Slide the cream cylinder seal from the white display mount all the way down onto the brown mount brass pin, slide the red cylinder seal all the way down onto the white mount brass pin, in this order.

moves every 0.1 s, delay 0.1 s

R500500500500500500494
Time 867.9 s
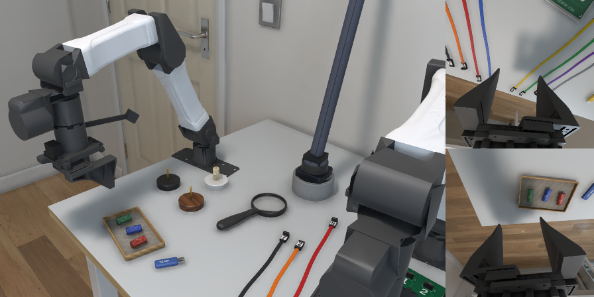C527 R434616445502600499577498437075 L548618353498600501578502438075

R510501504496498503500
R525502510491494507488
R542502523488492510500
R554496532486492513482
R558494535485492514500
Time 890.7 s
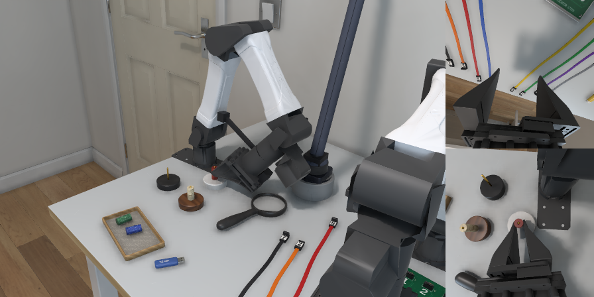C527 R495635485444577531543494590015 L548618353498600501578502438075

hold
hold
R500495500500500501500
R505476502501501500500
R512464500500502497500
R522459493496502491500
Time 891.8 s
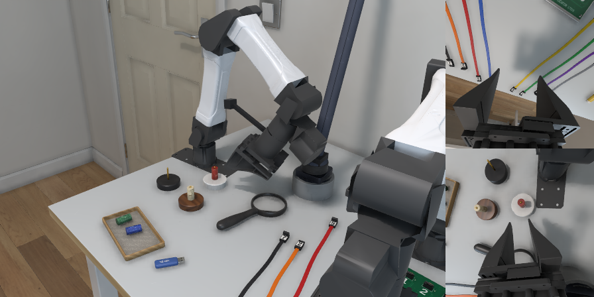C527 R505625477458588521543499590033 L548618353498600501578502438075

R534485479
R521491488493498488500
hold
hold
hold
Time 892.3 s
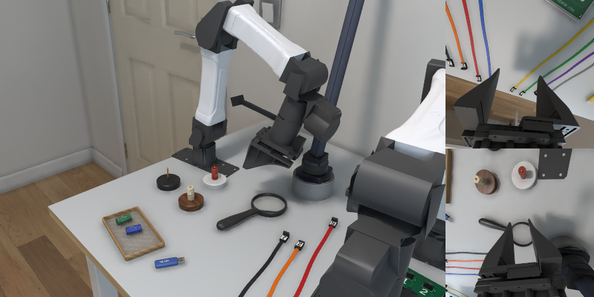C527 R515621470473596508541504591033 L548618353498600501578502438075

hold
hold
hold
hold
hold
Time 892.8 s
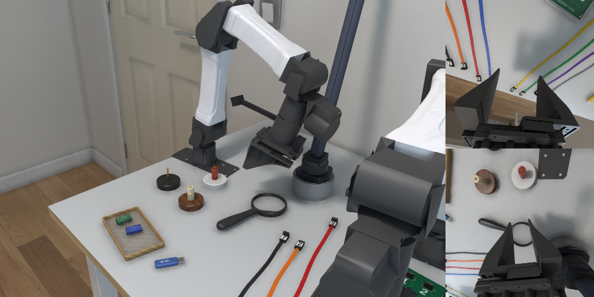C527 R515621470473596508541504591033 L548618353498600501578502438075

hold
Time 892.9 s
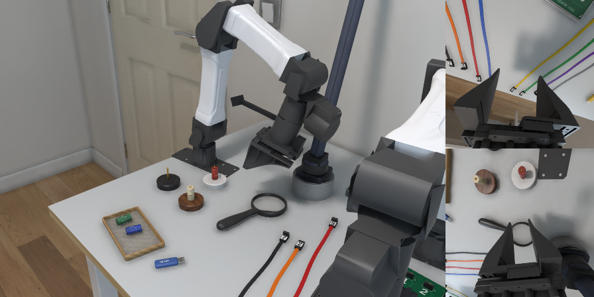C527 R515621470473596508541504591033 L548618353498600501578502438075

hold
hold
hold
hold
hold
hold
hold
hold
hold
hold
hold
hold
hold
hold
hold
hold
hold
hold
hold
hold
hold
hold
hold
hold
hold
hold
hold
R509497497
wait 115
done
